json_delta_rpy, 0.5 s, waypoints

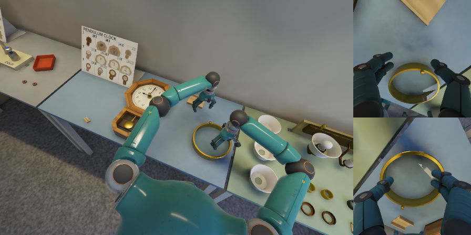R 470 -82 116, 0 0 -100, -76 65 0, 80, tips 0 -49 145, 12 48 146, -12 48 146. L 648 85 121, 1 1 -100, 58 -82 0, 80, tips 0 49 145, 12 -48 147, -12 -48 146. Base. Camera -9 42 907, 54 17 -82, 39 -92 7

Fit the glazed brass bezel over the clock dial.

{"right": {"position": {"x": 35.1, "y": -33.7, "z": -14.8}, "rotation": {"roll": 0.0, "pitch": 0.1, "yaw": 27.0}, "thumb": {"thumb_x": 0.0, "thumb_y": -0.3, "thumb_z": 0.0}, "index": {"index_x": 0.0, "index_y": -0.4, "index_z": 0.0}, "middle": {"middle_x": 0.0, "middle_y": -0.3, "middle_z": 0.0}}, "left": {"position": {"x": -49.7, "y": -0.9, "z": -12.4}, "rotation": {"roll": -0.2, "pitch": -0.2, "yaw": 19.4}, "thumb": {"thumb_x": 0.0, "thumb_y": 0.3, "thumb_z": 0.0}, "index": {"index_x": 0.0, "index_y": -0.4, "index_z": 0.0}, "middle": {"middle_x": 0.0, "middle_y": 1.3, "middle_z": 0.0}}, "base": {"forward": -0.1, "left": 0.0, "turn_left": 0.0}}
